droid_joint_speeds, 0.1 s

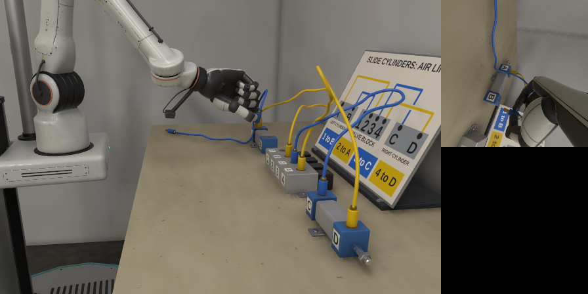R joints 36 3 133 -57 -49 -15, 613 -226 110, 73 -49 -48, 55 83 0, 0, tips 25 51 154, 26 80 156, 9 64 89, -15 62 79, -31 59 72. Torso joints 447. Base. Camera 244 -1207 332, 24 93 -28, 97 -25 0

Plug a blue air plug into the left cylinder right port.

[-0.38, 0.13, 0.04, 0.94, 0.21, -0.85, 1.00, 0.000, 0.000, 0.000, 0.000, 0.000, 0.000, 0.000, 0.000, 0.000, 0.000, 0.000, 0.000, 0.000, 0.000, 0.000, 0.000, 0.000, 0.000, 0.00]
